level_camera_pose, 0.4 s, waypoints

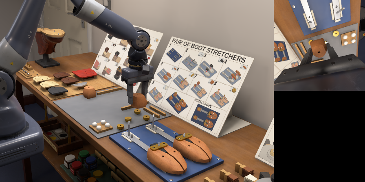R 10 482 1169, 0 100 0, -82 0 -58, 49. Base. Camera 577, 1 36 93, 100 -2 0
R502621542500600500418500442049 B500500500

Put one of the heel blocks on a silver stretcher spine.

R517619526501600500418500442039
